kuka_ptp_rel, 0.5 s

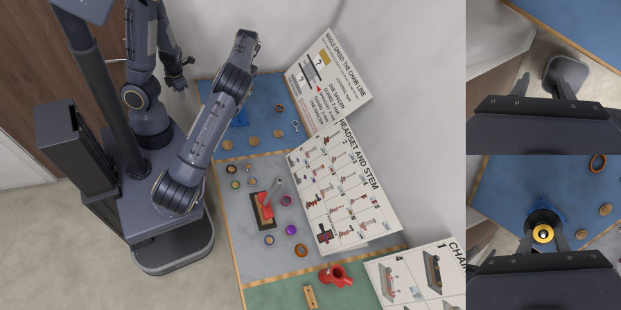R joints -44 64 6 58 -20 74 -160, 449 199 162, 0 0 -100, 58 -81 0, 41. L joints -35 17 -78 145 13 14 140, 222 332 62, 7 1 -100, 22 -98 0, 56. Torso joints 551. Base. Camera 32 -515 995, 27 43 -86, 92 -39 9

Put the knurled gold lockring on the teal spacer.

R: PTP_REL {A1 -5.49, A2 0.10, A3 -11.98, A4 -0.41, A5 10.92, A6 -0.99, A7 51.05}
R: GRIP(29.3)
L: PTP_REL {A1 -1.16, A2 -0.04, A3 -1.10, A4 -0.03, A5 -0.23, A6 0.36, A7 0.26}
SET_torso({t1 -1.2})
